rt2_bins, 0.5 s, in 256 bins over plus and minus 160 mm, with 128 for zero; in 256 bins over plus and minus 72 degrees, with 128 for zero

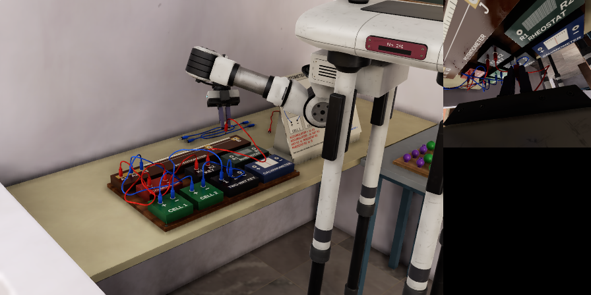R 627 -63 966, -44 38 -81, -67 -74 2, 11. Base. Camera -393 1315 1676, 54 -72 -42, -79 -61 3

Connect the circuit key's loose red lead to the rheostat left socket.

0 112 115 75 144 144 103 255 128 128 128
